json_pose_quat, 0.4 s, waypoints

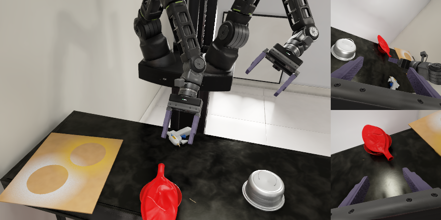R 565 78 105, 68 -5 -73, -9 -100 -2, 84. L 389 330 275, 75 -50 -43, -34 -85 41, 110. Camera 1265 221 673, -81 -22 -54, -27 96 2
{"right": {"position": [0.565, 0.078, 0.105], "rotation": [0.007, 0.929, -0.045, 0.367], "gripper": 0.084}, "left": {"position": [0.389, 0.330, 0.275], "rotation": [0.271, 0.843, -0.050, 0.462], "gripper": 0.110}}

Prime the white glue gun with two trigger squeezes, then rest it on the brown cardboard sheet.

{"right": {"position": [0.446, 0.097, 0.089], "rotation": [0.069, 0.918, -0.206, 0.333], "gripper": 0.069}, "left": {"position": [0.388, 0.330, 0.275], "rotation": [0.271, 0.843, -0.051, 0.462]}}
